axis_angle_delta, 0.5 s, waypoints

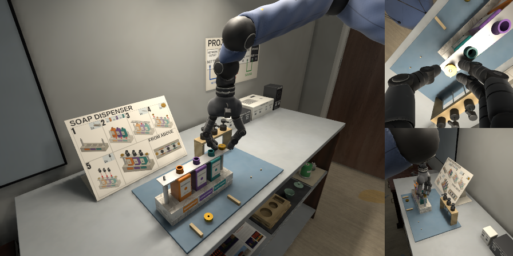R 636 129 987, -1 1 -100, 61 79 0, 33, tips 0 -28 176, 15 28 178, -15 27 178. Base. Camera 165 552 1341, 77 -48 -42, -54 -84 -3

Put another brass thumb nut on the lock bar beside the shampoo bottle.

position: -1.5 1.8 7.1; rotation: 0.00 0.00 1.00 23.3; gripper: 3.4; thumb: 0.0 0.0 0.0; index: 0.0 0.0 0.0; middle: 0.0 0.0 0.0
base: 0.0 0.0 0.0
